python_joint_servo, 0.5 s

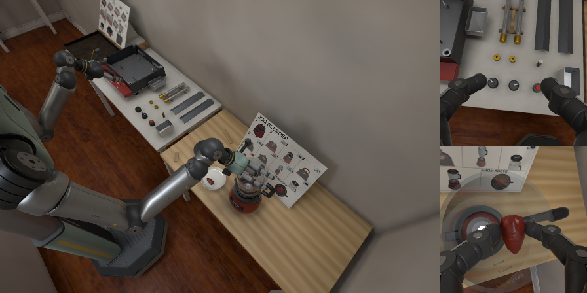R joints 17 22 14 101 -9 -85 84, 631 -518 344, 51 -40 -76, -10 -91 41, 21, tips 0 -21 145, 23 96 135, 0 18 147, -23 95 135. L joints -2 7 1 138 38 -96 58, 508 308 375, 67 4 -74, 4 -100 -1, 53, tips 0 37 145, 23 -100 131, 0 -34 146, -23 -98 133. Torso joints 926. Base. Camera 273 -715 1131, 37 39 -84, 73 -69 0
right.servo_j([0.297, 0.375, 0.238, 1.760, -0.160, -1.487, 1.467])
right.gripper.move(0.021)
right.move_thumb(0.000, -0.021, 0.145)
right.move_index(0.023, 0.096, 0.135)
right.move_middle(0.000, 0.018, 0.147)
right.move_ring(-0.023, 0.095, 0.135)
left.servo_j([-0.028, 0.121, 0.011, 2.415, 0.662, -1.667, 1.014])
left.gripper.move(0.053)
left.move_thumb(0.000, 0.037, 0.145)
left.move_index(0.023, -0.100, 0.131)
left.move_middle(0.000, -0.034, 0.146)
left.move_ring(-0.023, -0.098, 0.133)
torso.move(0.926)
base.move(0.000, 0.000, 0.000)

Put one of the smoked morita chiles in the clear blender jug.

right.servo_j([0.300, 0.377, 0.236, 1.763, -0.160, -1.494, 1.466])
right.gripper.move(0.023)
right.move_thumb(0.000, -0.022, 0.145)
right.move_index(0.023, 0.097, 0.134)
right.move_middle(0.000, 0.019, 0.147)
right.move_ring(-0.023, 0.096, 0.135)
left.gripper.move(0.054)
left.move_index(0.023, -0.103, 0.129)
left.move_ring(-0.023, -0.102, 0.129)
